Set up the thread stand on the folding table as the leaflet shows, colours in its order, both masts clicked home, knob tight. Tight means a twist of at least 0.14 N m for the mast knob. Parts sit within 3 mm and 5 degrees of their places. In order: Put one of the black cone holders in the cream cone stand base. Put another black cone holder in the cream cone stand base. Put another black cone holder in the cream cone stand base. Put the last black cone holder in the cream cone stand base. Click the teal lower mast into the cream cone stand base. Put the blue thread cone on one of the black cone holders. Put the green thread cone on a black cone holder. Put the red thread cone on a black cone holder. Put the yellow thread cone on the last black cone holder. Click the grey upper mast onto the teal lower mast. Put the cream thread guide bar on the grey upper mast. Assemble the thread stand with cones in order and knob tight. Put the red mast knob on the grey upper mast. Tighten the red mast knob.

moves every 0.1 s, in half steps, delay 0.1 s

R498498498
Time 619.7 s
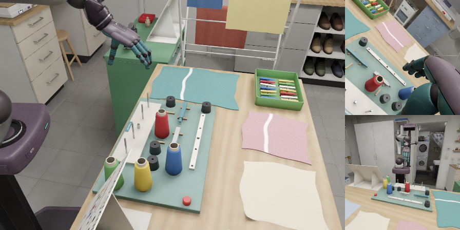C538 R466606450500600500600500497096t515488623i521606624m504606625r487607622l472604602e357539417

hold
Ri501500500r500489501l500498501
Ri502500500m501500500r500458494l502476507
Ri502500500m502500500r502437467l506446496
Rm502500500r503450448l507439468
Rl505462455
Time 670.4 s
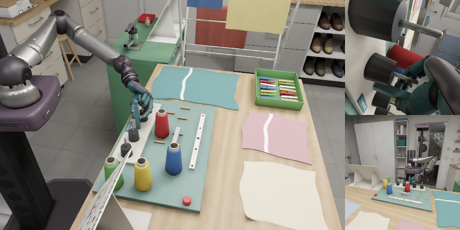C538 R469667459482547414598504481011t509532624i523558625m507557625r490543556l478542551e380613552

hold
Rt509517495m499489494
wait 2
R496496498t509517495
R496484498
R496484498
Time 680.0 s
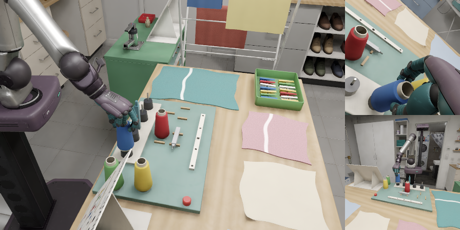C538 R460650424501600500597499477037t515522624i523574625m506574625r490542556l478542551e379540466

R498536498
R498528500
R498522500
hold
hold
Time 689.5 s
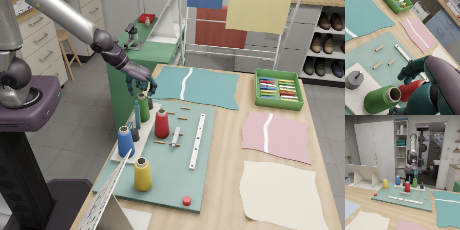C538 R472643470502600499600498505056t514512625i524583626m506582626r490541559l478540553e373539469

R569456425l501499504
R582496415502498502500r500500504l500500503
R580526418502498502500r500500502l500500502
R571540427r500500502
R547542447
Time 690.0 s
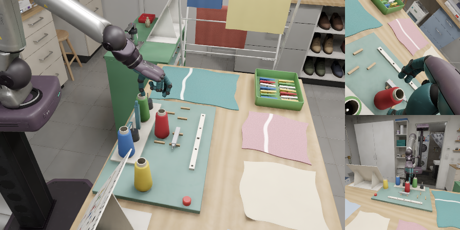C538 R487641455500600500600500505058t515510625i524583625m506583626r490540565l478539558e386542466

R525538467l501500501
R509526485t500501500
hold
hold
hold
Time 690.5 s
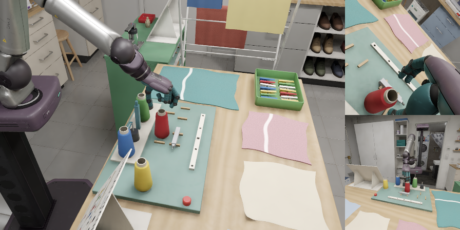C538 R490646451500600500600500505057t515511625i524583625m506583626r490540566l479539559e392544463

hold
R498518500
R498538500
R498558500
R500566498
R498558498
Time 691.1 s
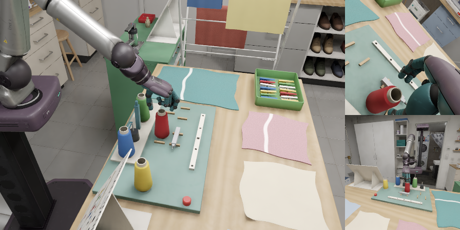C538 R490652451500600500600500505057t515511625i524583625m506583626r490540566l479539559e396546460

R498544498500500500500
R498526500
hold
R498504500
Rt500505500i500494500m500494500
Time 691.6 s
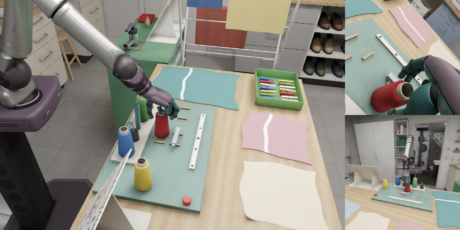C538 R491660451500600500600500505057t515511625i524583625m506583626r490540566l479539559e400548458

Rt500511500i500488500m500488500
Rt500511500i500489500m500488500
Rt500503499i500499499m500498499
Rt500508498i499498499m500497498r500500498l500500499
Rt501515497i499494499m500494498r500500497l500500497
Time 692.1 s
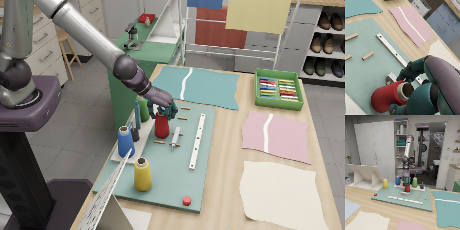C538 R491660451500600500600500505041t515519624i524574625m506574625r490540566l479539559e399548457

R498496500t501516497i499492499m500492498
R498482500t501516497i499491499m500491498r500500497l501500497
R498462498m500490498r500500497
R492430497l501501498
R479406494500502500500r500500497l500500498
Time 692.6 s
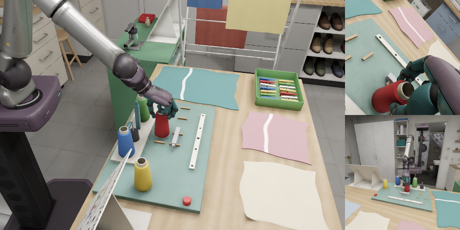C538 R491657451500600500600500505037t515521624i523573625m506573625r490540561l479539555e397546460

R456394486500504500500
R433400476500508500500r500501497l500500498
R408418469500510502500
R394440464500512502500
R392468465502512502500r500501498l500501499
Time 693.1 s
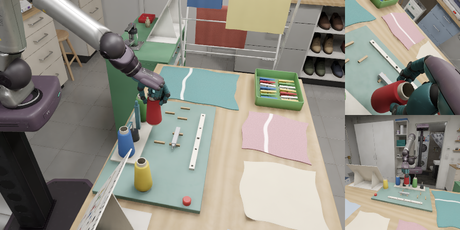C538 R480639448500600500600500501037t515521624i523572625m506573626r490541558l479540552e377540465

R402494468502512500500
R431526477500508500500
R463550488r499502499l500501499
R485558493
R496552498
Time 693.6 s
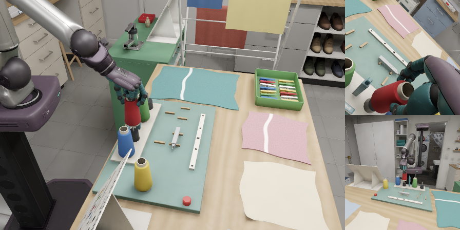C538 R465641443500600500600500495037t515521624i523572625m506573626r490543556l478541551e370539466

R498532498
hold
hold
hold
hold
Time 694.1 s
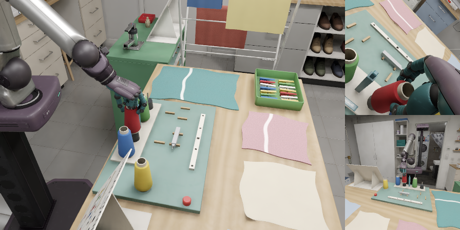C538 R465646443500600500600500495037t515521624i523572625m506573626r490543556l478542551e372539465

R498510500500500498500
R498522500
R496536498
R496542498500500498500
R498542498
R498536500
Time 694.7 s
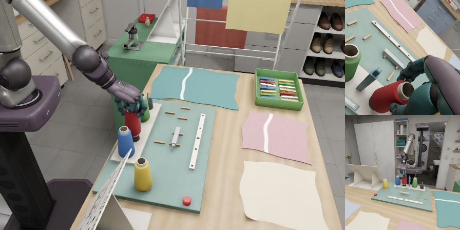C538 R465652443501600500600499495037t515520624i523572625m506573626r490543556l478542551e377540462

R498528500
R498520500
hold
R498506498
hold
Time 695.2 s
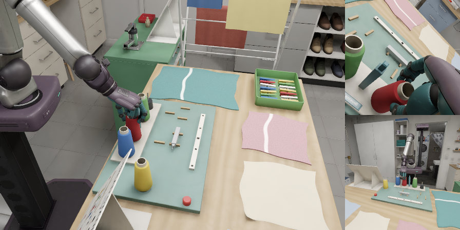C538 R465657443501600500600499495037t515521624i523572625m506573626r490543556l478542551e379541460

hold
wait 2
Rt500508499i500496499m500496499
R498494498t500499500i500499500m500499500
R498478498t500498500i500502500m500502500
R498458498t500496500i500504500m500504500
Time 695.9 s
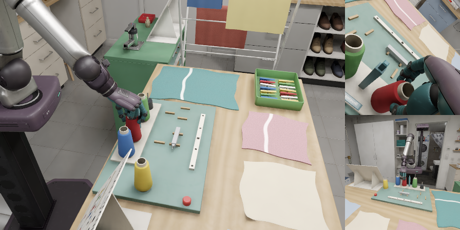C538 R465657443501600500600499495039t515519624i524573625m506573626r490543556l478542551e379541460

R501428490t500492500i500510500m500510500r500499502l500499501
R504410476r501496504l501497503
R512412442t500495500m500505500r500499505l501498505
R519432412r500499503
R525462387502500502500r500501505l500500502
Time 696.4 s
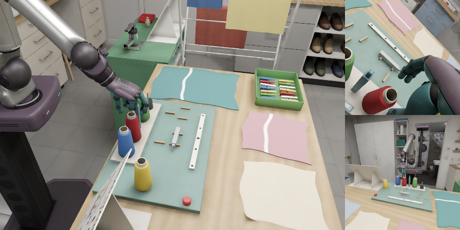C538 R466643438502600500600498495057t515511624i524583625m507583626r490541560l479539555e373539464

R530488374l500501503
R531504370
R531510368500500500500r500500502
R531512368l500500501
R529512370r500499501e575532442
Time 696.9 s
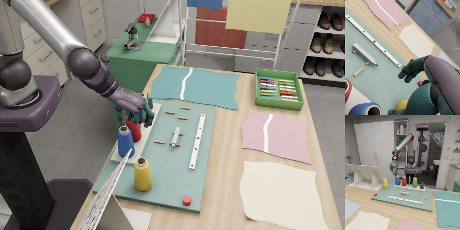C538 R472641414500600501600500495058t515510624i524583625m507583626r490541565l478540558e386543455

R528514381r500499501
R524518397498500500500l501499501
R515524428
R508526457
R500520482
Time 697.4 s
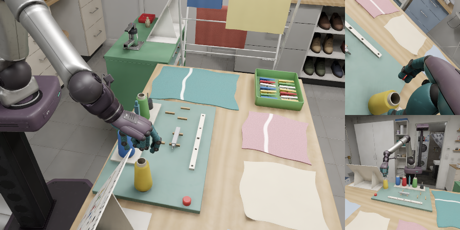C538 R477644393500600500600500495058t515510624i524583625m507583626r490540566l479539559e397549445

hold
R498504500
hold
hold
hold
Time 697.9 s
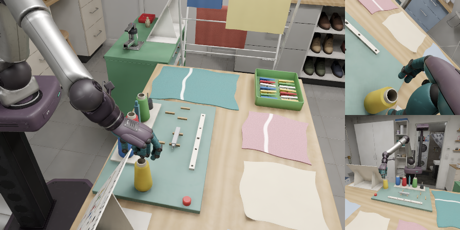C538 R477647392500600500600500495058t515510624i524583625m507583626r490540566l479539559e397550444

R498518500500502500500
R498536502
R498556502
R498564502
R496558500
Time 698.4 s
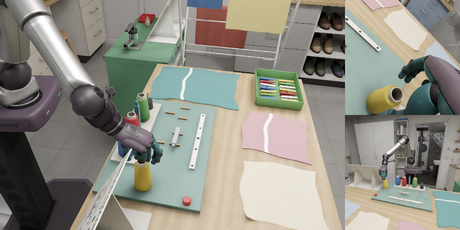C538 R478654392500600500600500494058t515510624i524583625m507583626r490540566l479539559e400551441

R496544500
R498526500
hold
hold
Rt500506500i500494500m500494500
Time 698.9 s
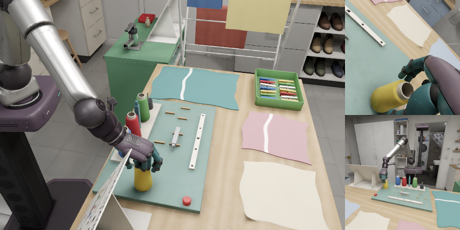C538 R477660392500600500600500495058t515510624i524583625m507583626r490540566l479539559e401553439

Rt500512500i500488500m500488500
Rt500512500i500489500
Rt500504500i500498500m500498499
Rt500509498i499497499m500496498r500500498l500500498
Rt501516496i499494498m499493497r500500497
R498494500i499492499m499492498l501500497
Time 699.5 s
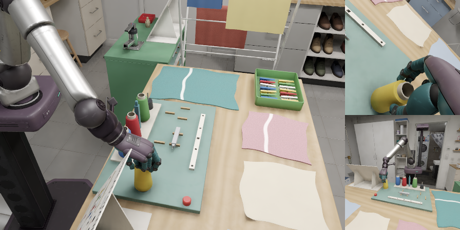C538 R477660392500600500600500495039t515520624i523574625m507574625r490540565l479539558e401553439

R498476500t501516497i499491499m500490498r500500497
R498450500t501515497r500500497l501501498
R498414502r500500497l500500498
R498384504r500500497l500500498
R498366516
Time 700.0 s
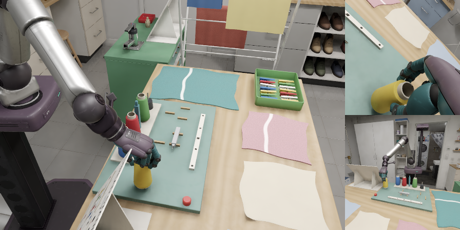C538 R478652392500600500600500495037t515521624i523573626m507573625r490540561l479539555e398550443

R495364535r500501497l500501498
R495380567
R494402597500498502500
R494434623r499501499l500501499
R494458637500496500500
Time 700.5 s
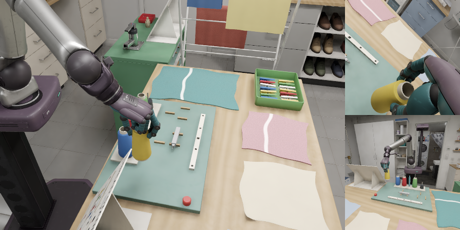C538 R477628403500600500600500495037t515521624i523573626m507573625r490541557l479540552e387543456

R492474645500496500500
R493480649500496500500r500501499l500501499
R491482650500496500500
R491484650502496500500
R491484650502496500500
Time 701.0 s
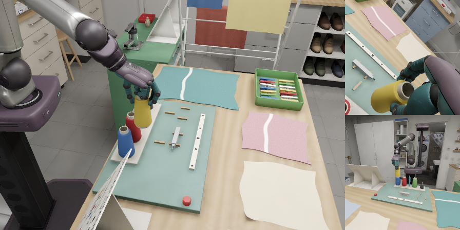C538 R477623431500600500600500497037t515521624i523573626m507573625r490542556l478542551e374539465

R493484649502496500500
R493484647500496500500
R493484647500496500500
R493484647500496500500
R493486647502496500500
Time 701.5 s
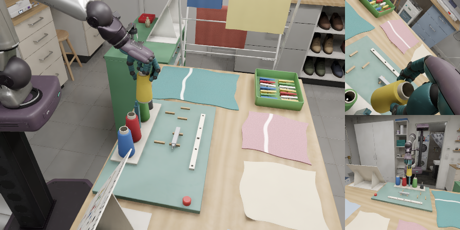C538 R476621461500600500600500500037t515521624i523573626m507573625r490542556l478542551e365539467

R494502645502496500500
R493526635
R495566607500496500500
R495598575
R496612541
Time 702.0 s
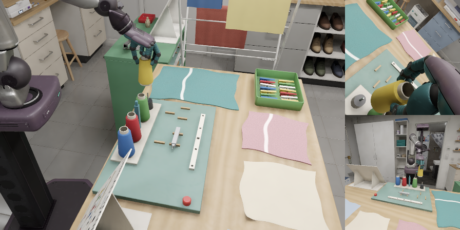C538 R475625487500600500600500502037t515521624i523573626m507573625r490542556l478542551e369539469

R496606519
R496586504
R496566500
R496540498
hold
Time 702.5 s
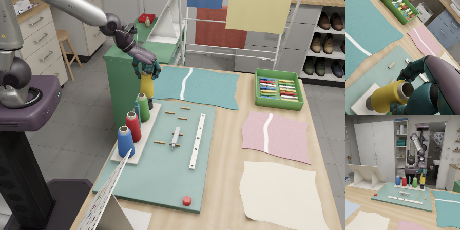C538 R475644491499600500600501503037t515521624i523573626m507573625r490542556l478542551e378540472

hold
hold
Rt500516497i500492498r500501499
hold
hold
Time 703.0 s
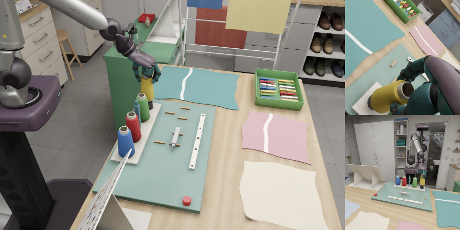C538 R475646491500600500600500503037t515520624i524572625m507573625r490543556l478542551e379540472

hold
hold
hold
R500508498498500498500
R502520498
R500534498498500496500
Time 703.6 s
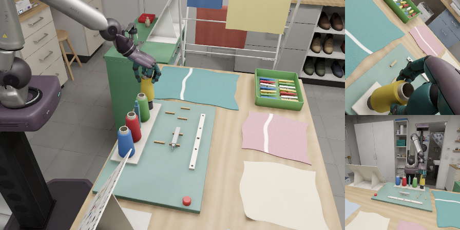C538 R475647491500600500600500503037t514520624i524572625m507573625r490543556l478542551e380541473

R500542498
R498544498
R498540498
R498530496
R498522498t502517497m499492498
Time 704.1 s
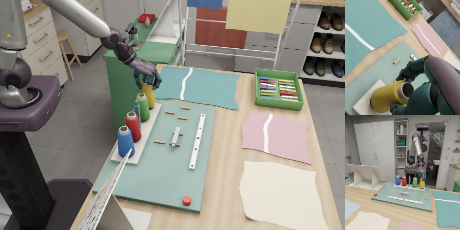C538 R475655491501600499600499503037t514520624i524572625m507573625r490543556l478542551e385542477

hold
hold
R498500498
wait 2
R498496498t501508499i499496500m500496499
R496492498t500499500i500499500m500499500
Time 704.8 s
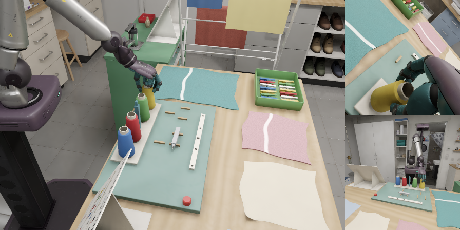C538 R475657491501600499600499503037t515520624i524572625m506573626r490543556l478542551e386543478

R496476496t500498500i500502500m500502500
R498454496t499500500i500501500m500501500
R499422492502500500500t500499500i500503500m500503500
R507400485504500500500t500498500i500503500m500503500r500499501l500499501
R520406460512504499500t500495500i500505500m500505500r500499502
